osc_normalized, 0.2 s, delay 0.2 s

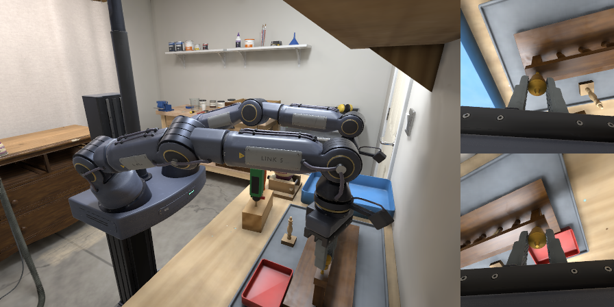R 696 -149 160, 0 0 -100, -32 -95 0, 25. L 698 173 160, 0 0 -100, -32 -95 0, 25. Base. Camera 722 -597 542, -46 82 -33, 88 48 -1

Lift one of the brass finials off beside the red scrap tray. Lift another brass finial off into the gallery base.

[-0.118, -0.009, -0.005, 0.002, -0.003, 0.013, 0.70, -0.135, 0.010, -0.023, -0.006, 0.000, 0.021, 0.70, 0.000, 0.000, 0.000]
